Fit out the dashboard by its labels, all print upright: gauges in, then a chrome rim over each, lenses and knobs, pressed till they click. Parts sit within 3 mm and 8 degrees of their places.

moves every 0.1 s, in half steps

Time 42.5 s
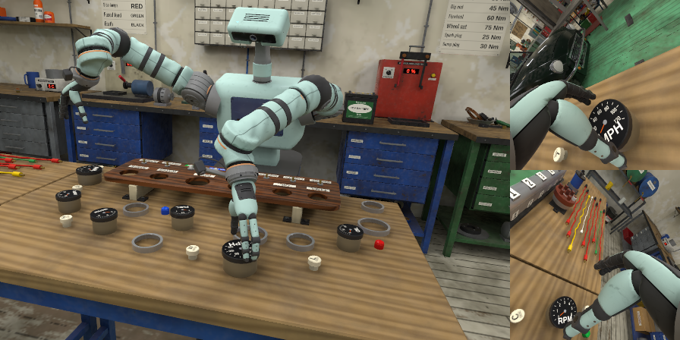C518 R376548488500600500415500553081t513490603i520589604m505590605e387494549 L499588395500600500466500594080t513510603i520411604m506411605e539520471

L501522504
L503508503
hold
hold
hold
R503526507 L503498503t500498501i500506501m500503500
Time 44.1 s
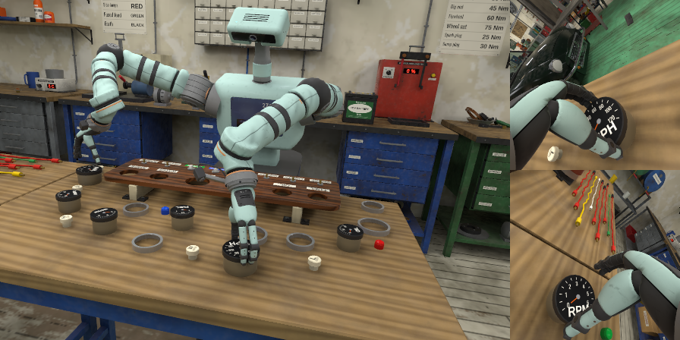C518 R377581500500600500415500552081t513490603i520589604m505590605e380507554 L499590395500600500466500594067t512501605i520422605m505421605e539521470

L504472505t502471500
L503452518501502502500
L502432533503508501500
L501430568502516499500
L500436603500522500500
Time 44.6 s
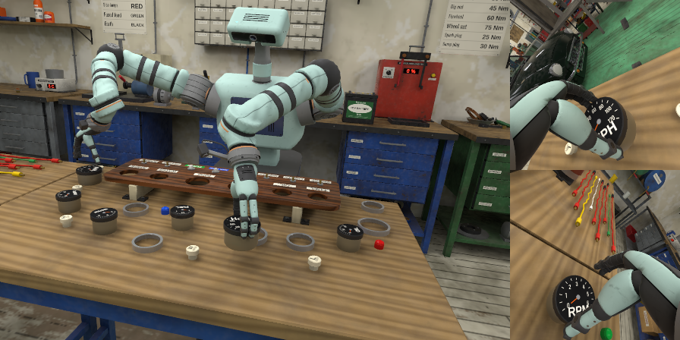C518 R377581500500600500415500552081t513490603i520589604m505590605e380507554 L498577402500600500472500596067t513502605i520423605m505422605e546507472

L498452627500526500500
L497470636502528499500
L498480638502528499500
L498484638502530499500
L496490639502530499500
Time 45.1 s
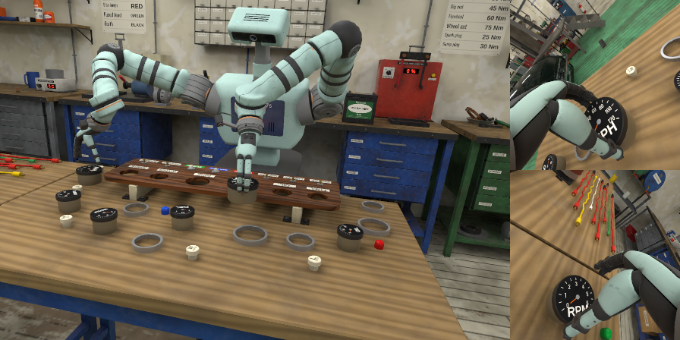C518 R377581500500600500415500552081t513490603i520589604m505590605e380507554 L497570438500600499498501600067t513502605i520423605m505422605e557485482

L496494639504528499500
L499498629504528499500
L500500610503524501500
L501502573503516501500
L500504539502508499500
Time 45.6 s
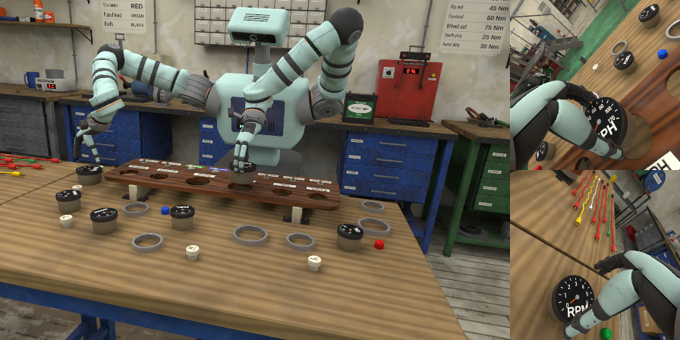C518 R377581500500600500415500552081t513490603i520589604m505590605e380507553 L496570468499600500520501598067t513502605i520423605m505422605e558478488

hold
hold
L501496504
hold
R501500504
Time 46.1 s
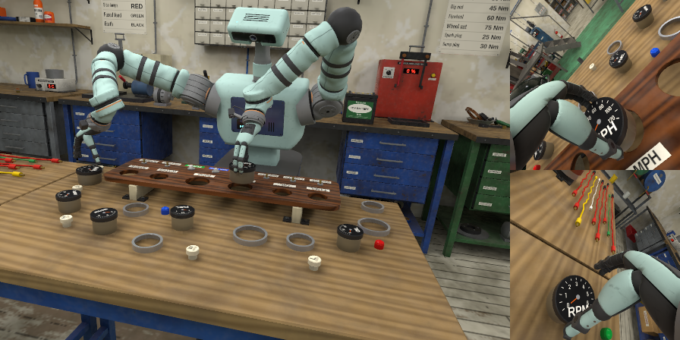C518 R377581500500600500415500552081t513490603i520589604m505590605e380507553 L496571470500600500522500598067t513502605i520423605m505422605e557478488

R502522506498500501500 L498508501500498500500
R503542507 L496522500500494500500
R502536506 L496528501
R503520503 L501528502
L503528503
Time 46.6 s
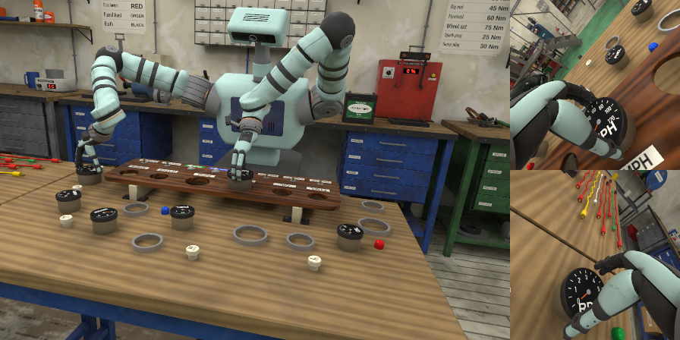C518 R377589501500600500415500552081t513490603i520589604m505590605e380509551 L495577470500600500519500598067t512502605i520423605m505422605e553481485

R503496503 L503530503
L503526503
L503518503
L501508502
hold
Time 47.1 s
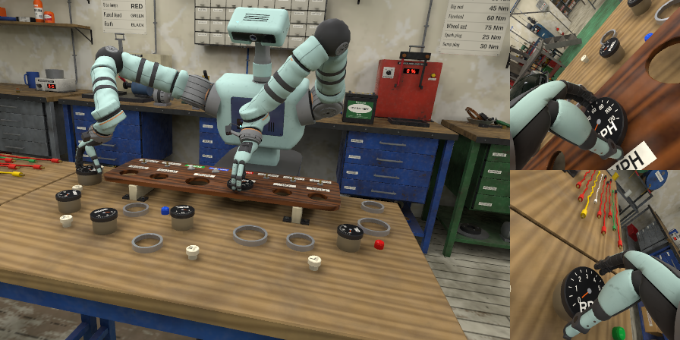C518 R377589501500600500415500552081t513490603i520589604m505590605e380509551 L495583470500600500519500598067t513502605i520423605m505422605e550485483

L503500503t500471500i499517500m500513500
hold
hold
hold
R503498501t500505501i500492501m500494500 L503500501t501486502i499509501m500507500
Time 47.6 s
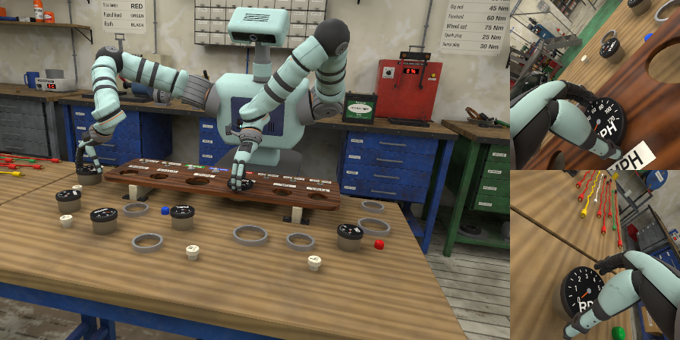C518 R377589501500600500415500552081t513490603i520589604m505590605e380509551 L495583470500600499519501598067t512502605i520423605m505422605e549485483

R502498499t500511501i500486501m500489500 Lt501500500i499500500m500501500
Rt500512501i500486501m500488500 Lt500501500i500499500m500499500
Rt500512500i500496500m500488500 Lt500501500i500498500m500498500
Rt500507501m500499500 L503498501t500501500i500498500m500497500
Rt501519502i499492501m500495500 L503494501t500501500i500497500m500496501
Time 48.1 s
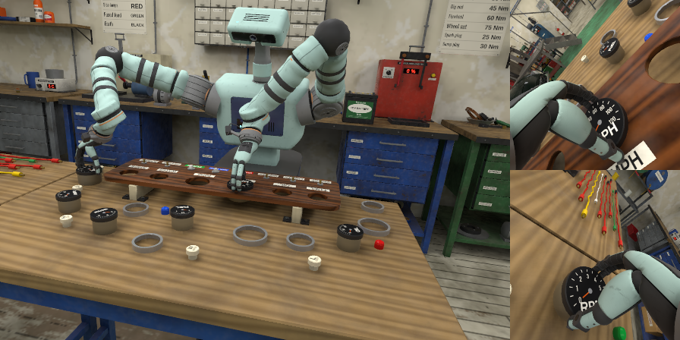C518 R377590501500600500415500552069t513498604i520580605m505580605e380509551 L495583470500600500519500598073t512505605i520420605m505420605e550486483

Rt501530500i499485501m500489499 L503486501t500504499i500492499m500488500
Rt501531499i499484501m500487499 L504478500t500504499i500492499m500490500
R501494502t501531498i499481500m500485499 L511472496500494500500i500494499m500494500
R503490501 L523468487500486500500t501503499
R503484503 L547474467500470500500
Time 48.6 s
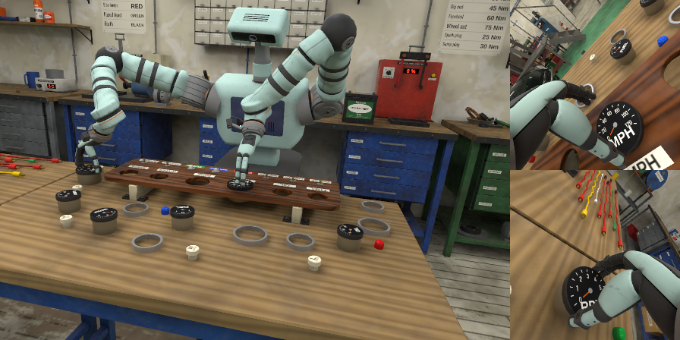C518 R377589501500600500415500552067t513500605i521579605m505579605e380509551 L498577467500600500511500599080t513510604i520411604m505410605e554482484

R505472502i498482500 L573484446500454500500e539492502
R516446498501494502500 L590490435500442500500
R534420493501488502500 L598494427500436500500
R568418482500474500500 L603498423499434498500
R601432473502462499500 L605500423499434498500e544526481
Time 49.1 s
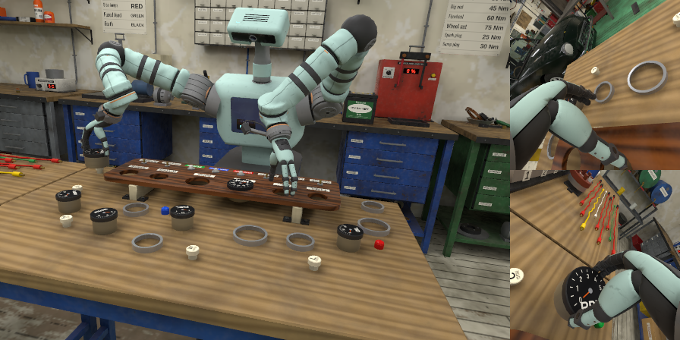C518 R388573498500600499408500539067t512500605i520579605m505579605e381505553 L523576448499600501455499590080t513511603i520411604m505410605e567482484

R621458470503454501500 L603504423499434498500e552540473
R633478465500450500500 L605508423499434498500e549548472
R634490465499448498500 L603508423499434498500e544552474
R635494467501448497500 L600508427499434498500e532548477
R633496467502448499500 L590510435499442498500e515542479
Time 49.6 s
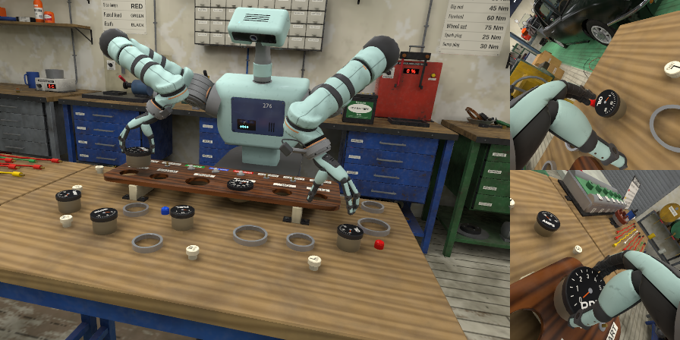C518 R423569488499600500400499492067t512500605i520579605m505579605e392496533 L551578427499600502412498547080t513511603i520411604m505410605e580494477

R633496467501448497500t503531498 L575510445497452499500e507540480
R635500467501446497500 L551512465497468499500e503538481
R633502467499448498500 L526512483499484498500e503532486
R624502471499452498500 L510506494499494498500
R606504476501458497500
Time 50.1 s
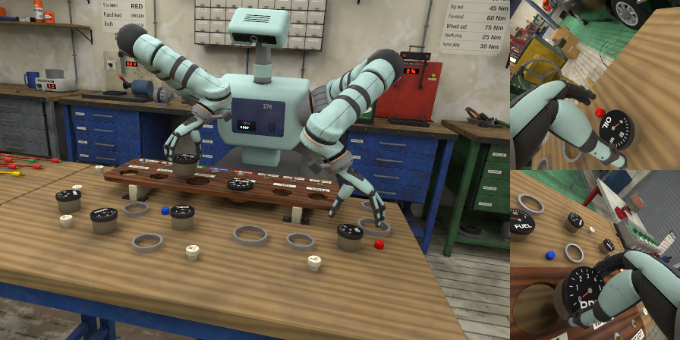C518 R458570479498600500415498447067t514500605i520579605m505579605e413494511 L560582419500600502404499527080t513511603i520411604m505410605e582502474

R571504483501472497500
R536506493499486496500
R514502499499494496500t500531498
hold
hold
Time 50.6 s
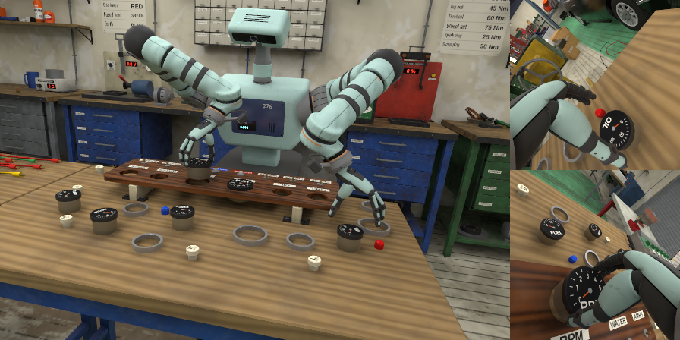C518 R466571477500600500421500439067t513500605i520579605m505579605e420495506 L560582420500600501404499528080t513511603i520411604m505410605e582501474

hold
hold
R499496503 L499496503
R497496503 L497496503
R497498503
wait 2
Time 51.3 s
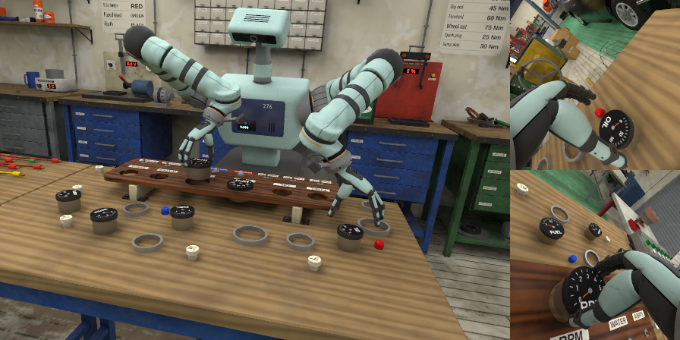C518 R465572477500600500421500439067t513500605i520579605m505579605e420495506 L560582420500600501404499528080t513511603i520411604m505410605e582501474

hold
hold
R499502503 L495518504497498499500t500495501i500504501m500505500
R497510503 L492538507t500489503i500507502m500504501
R499518503 L495536504498498501500t500496501i500504501m500502500
R501522502e500526485 L499520503i500501500m500502499
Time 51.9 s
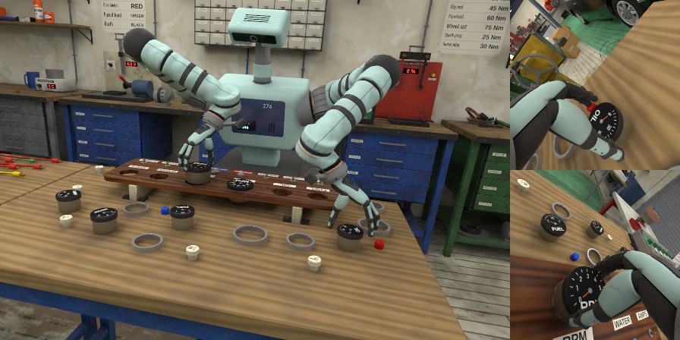C518 R465575477500600500421500439067t513500605i520579605m505579605e420497505 L559589420500600500403500526076t513504605i520417606m505414606e581505472

R499528503 Lm500502499
R500530504 L500498504
R501532502 L501500502
R500522500
R501508502
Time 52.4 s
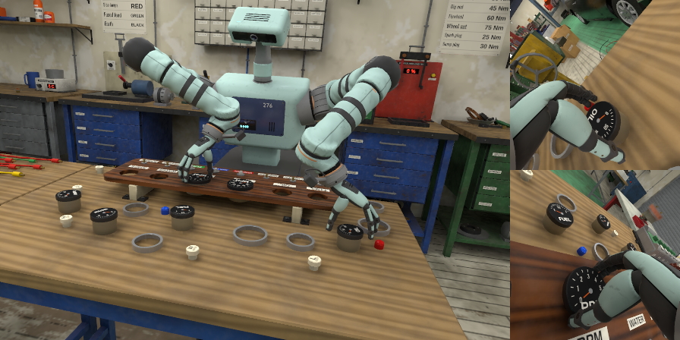C518 R465583477500600500421500439067t512500605i520579605m505579606e420503502 L559590420500600500403500526077t513506604i520416605m505416605e581506472

hold
R500496504
hold
R501498502t501523499i499486500m500489499 Lt499497500i500503500m501504500
R501496502t500508501i500495501m500496500 L499498503t499491500i500509500m501509500
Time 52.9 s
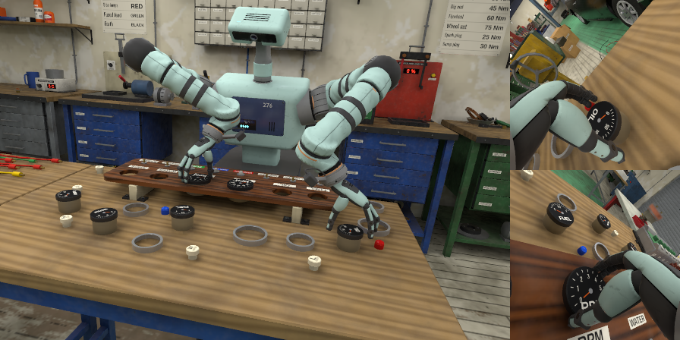C518 R465583477500600500421500439067t512500605i520579605m505580605e421503501 L559590420500600500403500526074t513504605i520417605m505417605e581506472

Rt500499500i500501500m500501500 L500498504t500488500i500512500m500513500
Rt500499500i500501500m500501500 Lt500489500i500512500m500513500
Rt500499500i500502500m500502500 Lt500489500i500512500m500512500
R499494503t500498500i500502500m500502500 Lt500498500i500501500m500499500
R499492503t500495499i500507499m500506500 Lt501486499i499504500m500503499
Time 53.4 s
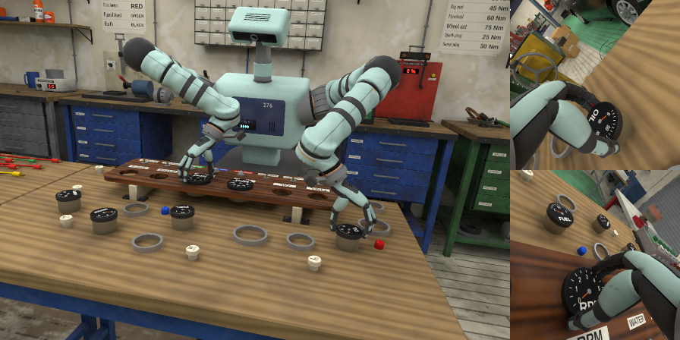C518 R465583477500600500421500439074t512496605i521582605m505582605e420503502 L559590420500600500403500526054t513495605i520429605m506429605e581506472

R501486502t500494499i499507499m500508500 Lt502474497i499508500m500508499
R498478501t500495499m500506500 Lt502470495i499513499m499513498
R492470495t501496499 L501494502i499514499
R483468483500496500500 L499490503t502470494i499518498m500517497
R462474459500488500500 L499484503m500517496
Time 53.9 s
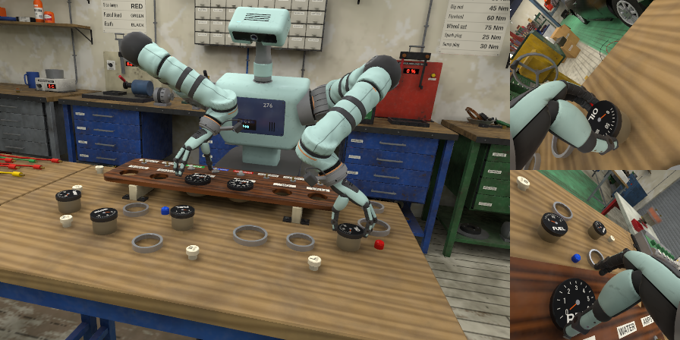C518 R462577473500600500422500437081t513490603i520589604m505589606e418499505 L559589420500600500403500526051t513492605i520428605m505429605e581505472

R440484435500484500500 L498474505
R426490420500480500500 L492452512499494498500
R416492412500478500500 L483430522499482498500
R413498409498476501500 L463424549502462499500
R414502407497476499500 L442428576502440499500
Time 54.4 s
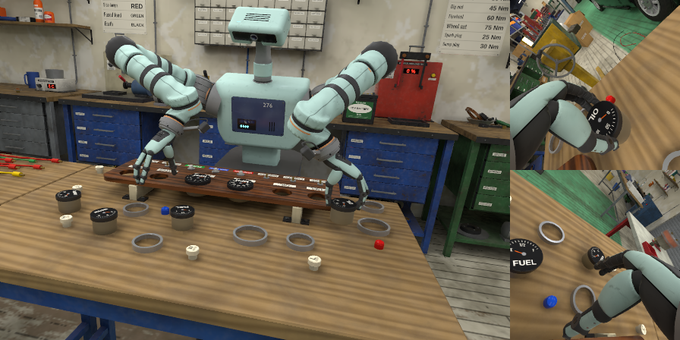C518 R441575450500600501437501423081t513490603i520589604m505589606e404502513 L553574428500600500400500505050t513492605i521429605m505429605e578497475

R414506407497476499500 L429450592500426500500
R415508409498476501500 L422474601500418500500
R425512418496480501500 L420488604502414499500
R439512432496482501500 L422496603503416501500
R461512455498488501500 L430500596501424502500
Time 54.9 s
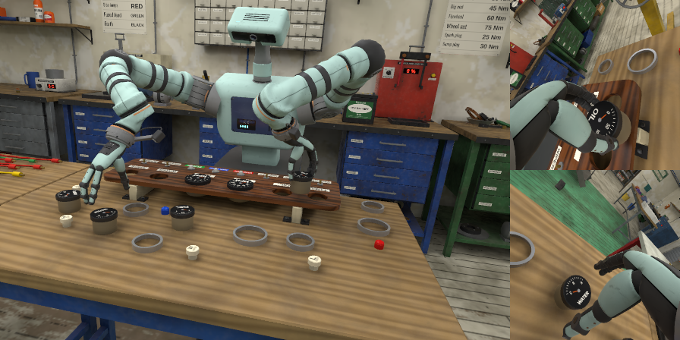C518 R421579427500600501453501412081t513490603i520589604m505589606e400511513 L531569455501600499424500435050t513492605i521429605m505430605e571497474

R481512479498494501500 L442502583503434501500
R495508493 L464504557503456501500
L482506531503476501500
L492504514
Lt501469493m500515497
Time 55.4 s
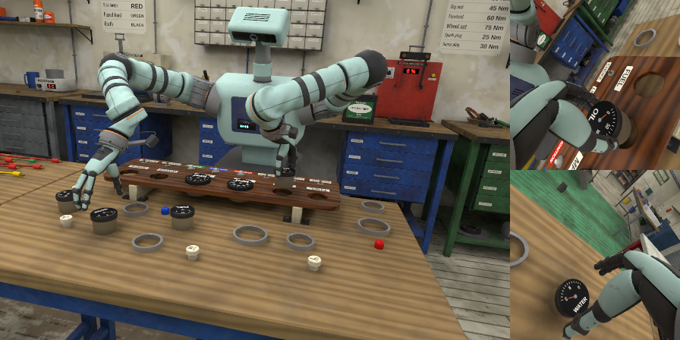C518 R419581425500600501454500411081t513490603i520589604m505589606e400514512 L524571465501600500446500416050t513492605i521429605m505430605e572503471

hold
hold
hold
hold
R503496503 L503498503
hold
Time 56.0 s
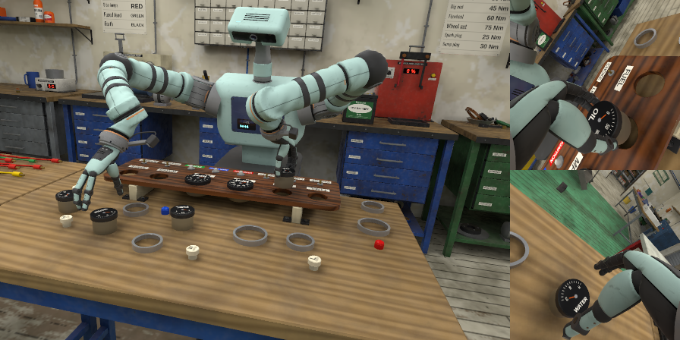C518 R420581426500600500454500411081t513490603i520589604m505589606e400514512 L524571465501600500446501416050t512492605i521429605m505429605e572503471

hold
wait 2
R501522504t500504501i500496501m500495500 L500508500
R501544504497500499500t500512503i500494502m500497500 L497520499500498500500
R501538502t500504501i500497501m500499500 L497526499
R501522502m500499500 L500526500
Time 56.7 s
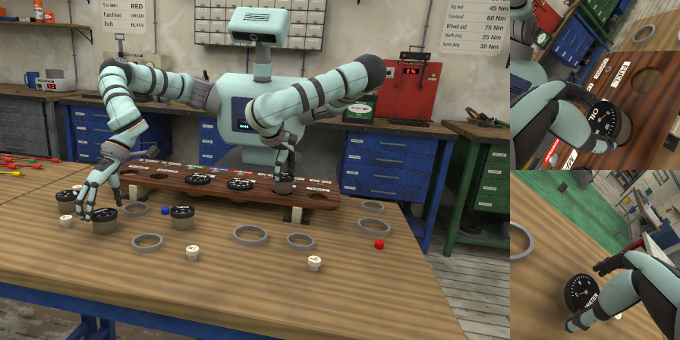C518 R420588426500600500454500411076t513497605i520585606m505586606e400518511 L524575464501600501447501415050t512492605i521429605m505429605e571506470

L503530503498500501500t503469493
L503532503
R501498502 L501526502
R501498502 L501518502
L501508502
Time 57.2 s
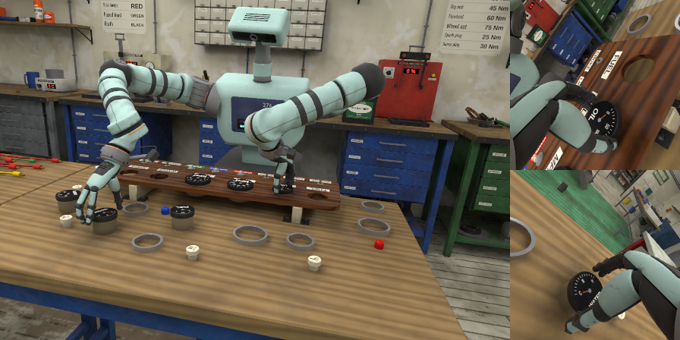C518 R420589426500600499454500411078t513494604i520584606m505585606e400518510 L524583464501600500447500415050t513492605i521429605m505429605e571511469

hold
hold
hold
L501496502
hold
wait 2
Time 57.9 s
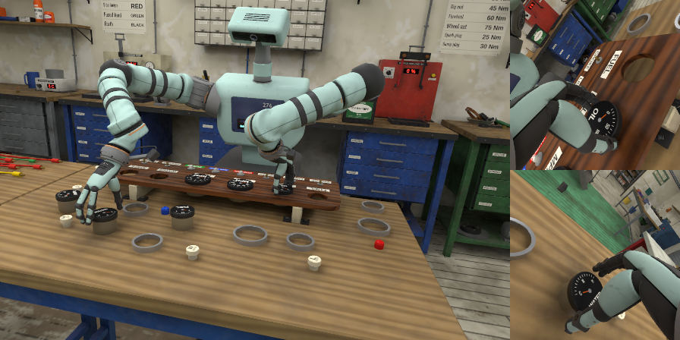C518 R420589426500600499454500411078t513494604i520584606m505585606e400518510 L524583464501600500447500415050t513492605i521429605m506429605e571511469

R501498502t500505500i500499499m500496500 L501498502t502481497i498510499m500510498
Rt500511500i500493499m500491500 Lt500497500i500502500m500502500
Rt500512500i500492499m500489500 Lt500501500i500499500m500499500
Rt499511500m500489500 Lt500501500i500498500m500498500
Rt499511500i501493499m500488500 L503498501t500501500i500498500m500498500
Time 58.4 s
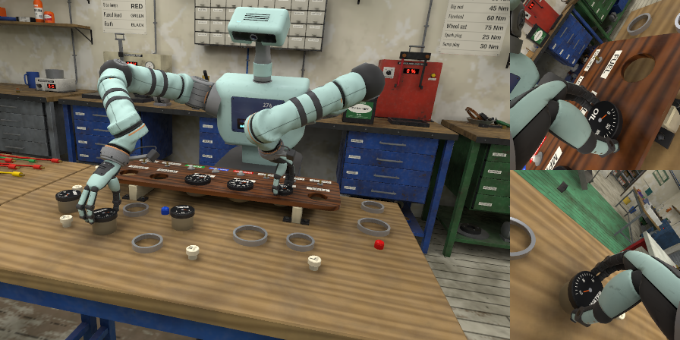C518 R420589426500600499454500411055t513506605i519575605m505574606e400518510 L524583464501600500447500415055t513495604i521427605m506427605e571511469

Rt500499500i501489500m500490500 Lt500502500i500498500m500497500
Rt501511499i500496500m500496499 L503500501t500508500i500493500m500492500
Rt502524497i499493500m500492498 Lt500511500i500489500m500486500
R503494501t503536492i499491499m500490497 L501498502t500508500i500492500m500485500
R503490501t502533493i499488499m500487497 L501494502t500503500i499498500m500486500
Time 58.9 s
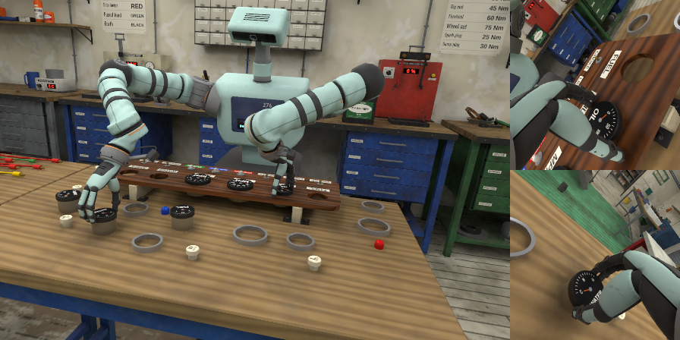C518 R420589425500600500454500411051t514510604i520573605m505573605e400518510 L524583464501600500447500415077t513505605i521416606m506414605e571511469

R501484502t502532492i499484498m500484496 L503486503m500492499
R502474506t501530493i498483499 L501478502500498500500m500502500
R506454515500506500500 L491470499500490500500m500507501
R510434531503516501500 L477466492500480500500m500507501
R518430564503532501500 L449474479499456503500
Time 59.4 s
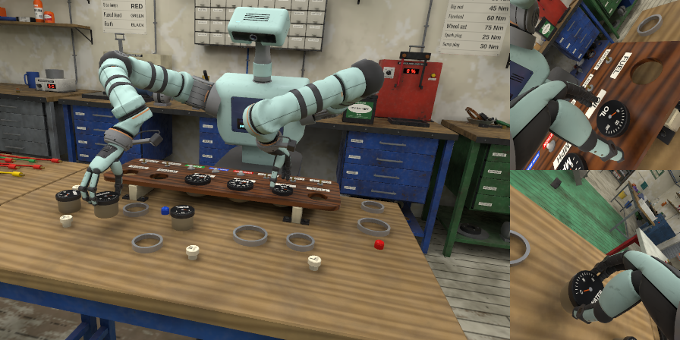C518 R421578430500600500446500416051t513510605i520573605m505572605e399512513 L520577462500600500458500409075t513504605i520418606m505416606e570509469

R529438596500550500500 L422484464499430503500m500502500
R535454617500562500500 L403490454500414500500
R537468627503566501500 L392492450500406500500
R538480631503568501500 L390496449499404503500
R538488629503568501500 L390500449497402503500
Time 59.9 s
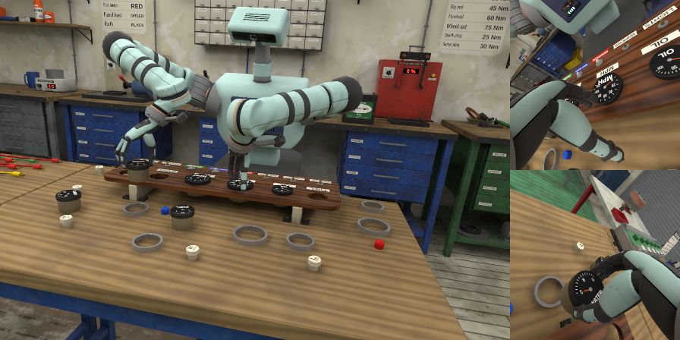C518 R430569463500600499408500460051t513510605i520573605m505572605e400498519 L491575448501600500539500408074t513504605i520418606m505417606e558519467

R534494620504564500500 L390504449497402503500
R531500606504556499500 L390508449499402503500
R521504571503538501500 L400512453499410503500
R510506537503520501500 L414514461497424503500
R507502517 L445516474497450503500
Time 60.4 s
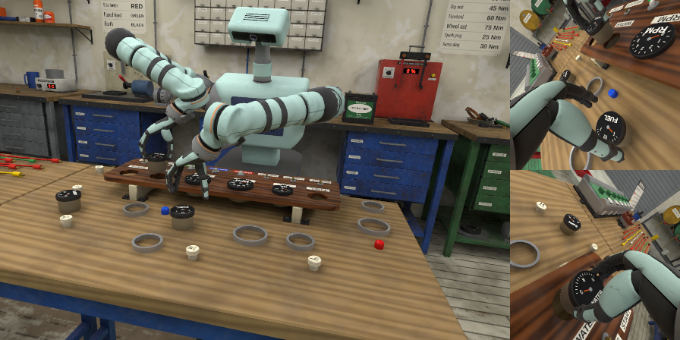C518 R436571483500600500400500495051t513510605i520573605m505572605e402496519 L465579436501600501593500464074t513504605i520418606m505417606e544527468

L473514487497474503500
R503496503 L492508497499488503500
Rt503531492 L501500502498496501500
L501498504
hold
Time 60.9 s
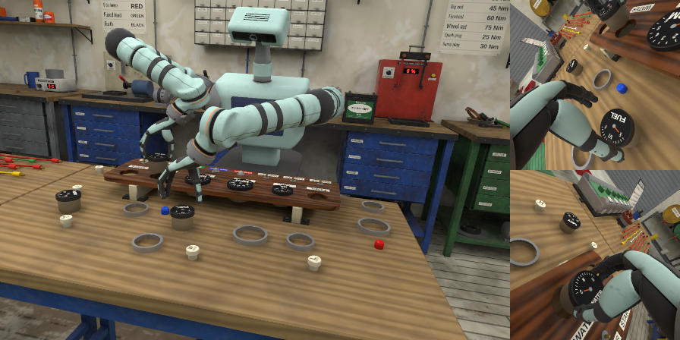C518 R436571483500600500400500495050t513510605i520573605m505572605e402496518 L462581434500600500596500472074t513504605i520418606m505417606e542528469

R501498502 L503502503
R505506502496504500500 L503522503
R508516503491506499500 L506544504500498500500
R508522503492502501500 L506540504
R505524502496500501500 L503522503
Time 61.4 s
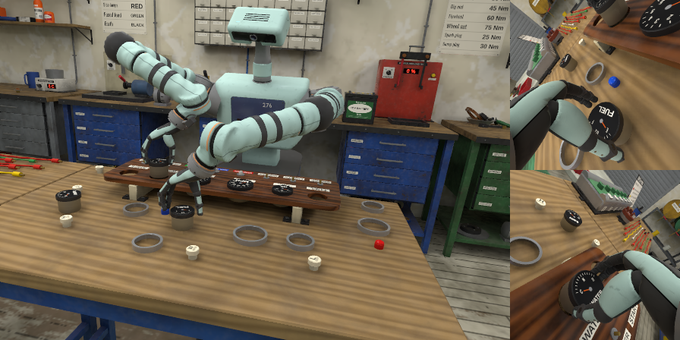C518 R437575483500600496400500498050t513510605i520573605m505572605e402499517 L463589434500600500596500473074t513504605i520418606m505417606e542532469

R503528501
R501532502
R501532502
R503522501 L503498501
R503510501
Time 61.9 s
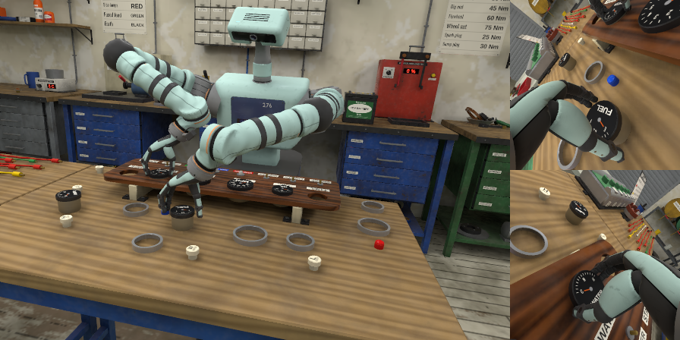C518 R437583483500600496400500498050t513510604i520573605m504573605e403504513 L462590434500600500596500473074t513504605i520418606m505417606e542533469

hold
hold
hold
Rt501523495i498487499m501487498 L503496503t500498500i500501500m500502500
Rt500508499i499496500m500496500 L503494503t500492500i500507500m500508500
Rt500499500i500501500m500501500 L503496503t500489500i500510500m500511500
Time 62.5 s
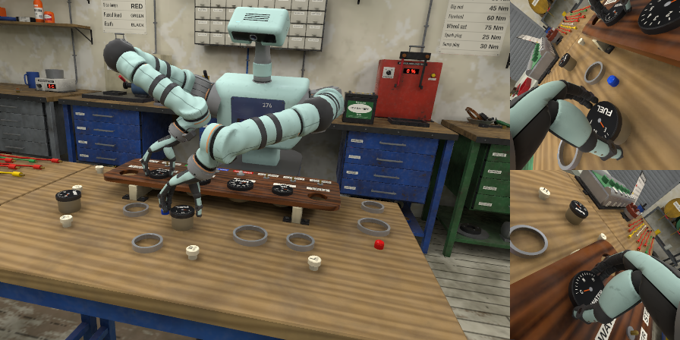C518 R437583483500600496400500498052t513509604i520574605m504573605e403504513 L463590434500600500596500473066t513500605i520422606m505421606e542533469

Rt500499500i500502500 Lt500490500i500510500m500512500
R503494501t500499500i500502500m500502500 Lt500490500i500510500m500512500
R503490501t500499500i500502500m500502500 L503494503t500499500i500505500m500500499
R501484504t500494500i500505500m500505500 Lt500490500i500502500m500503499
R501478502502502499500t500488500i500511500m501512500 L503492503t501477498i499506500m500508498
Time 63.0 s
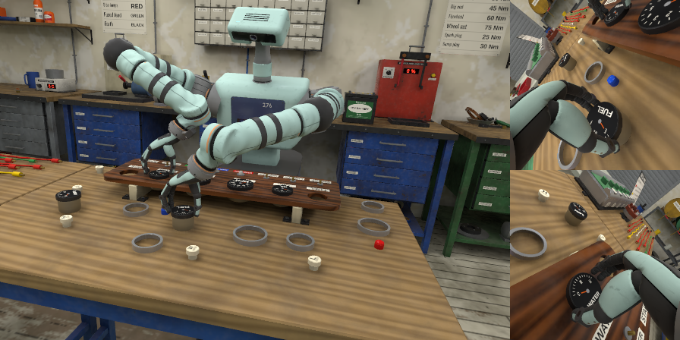C518 R437581483500600496400500498061t513505604i520579606m504578605e403503514 L463590434500600500596500473053t513494605i520429606m505428605e542533469

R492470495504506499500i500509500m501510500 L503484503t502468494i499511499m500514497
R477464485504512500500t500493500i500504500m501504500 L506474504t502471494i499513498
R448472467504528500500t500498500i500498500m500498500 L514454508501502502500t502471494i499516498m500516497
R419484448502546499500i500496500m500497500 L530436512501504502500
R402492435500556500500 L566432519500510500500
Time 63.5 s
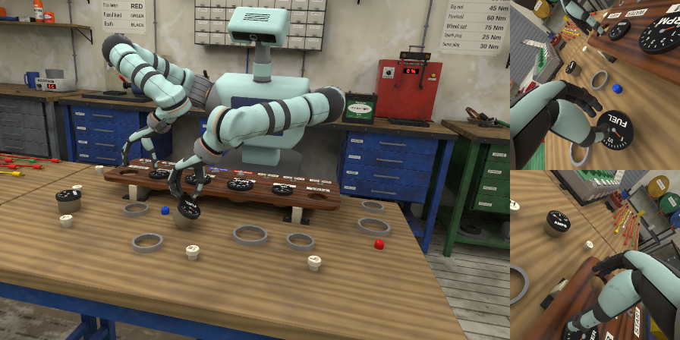C518 R422575473501600499403501525075t513495604i520582606m505583605e400501518 L467578436499600500596501470014t514469601i519441604m505442603e547527467

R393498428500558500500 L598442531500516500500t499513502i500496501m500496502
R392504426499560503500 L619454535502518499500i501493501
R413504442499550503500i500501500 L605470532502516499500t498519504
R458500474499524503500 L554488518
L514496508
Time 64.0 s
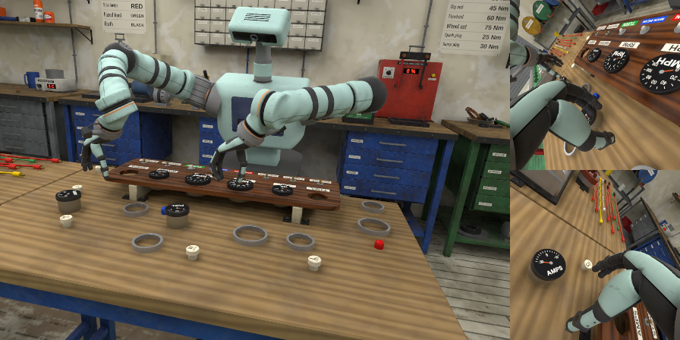C518 R402576459501600500421500561075t513495604i520583605m505583605e402507513 L489571442499600499592501460037t513485604i520436605m505436605e572518467

hold
hold
hold
R497488499500504500500 L491502499500498500500i500499500m500499500
R487480494500508500500 L473508496500496500500t500506500i500494500m500493500
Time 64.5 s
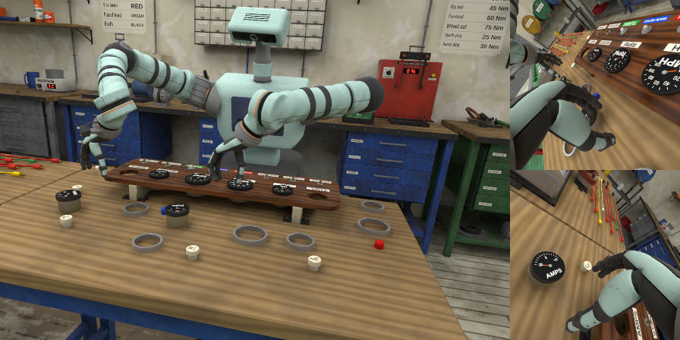C518 R401575459500600500422500562075t513495604i520583605m505583605e402506513 L487571442499600500592500461038t513486605i520435605m505435605e571519467

R467480483500516500500 L435512489500490500500t500512500i500488500m500488500
R451484474500524500500 L403516482500484500500t500517500i500484500m500484500
R445486470500528500500 L391520478498482501500i500487500m500487500
R448486471499526503500 L395524479498484501500
R467488483499518503500 L428526487498488501500
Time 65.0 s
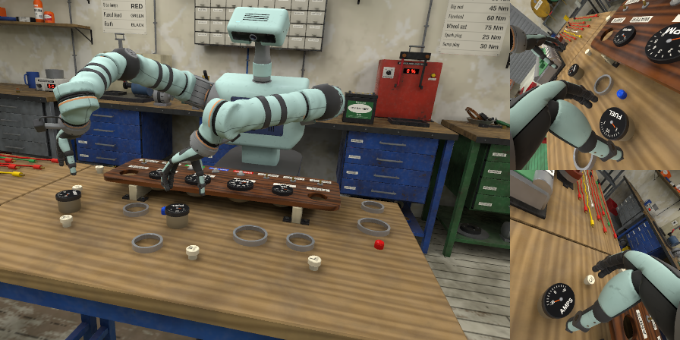C518 R387572451500600500438500578075t513495604i520583605m505583605e408510506 L462577436500600501596500473073t512504605i520418605m506418605e546525468

R486488492499510503500 L464524497
L489514500
hold
hold
hold
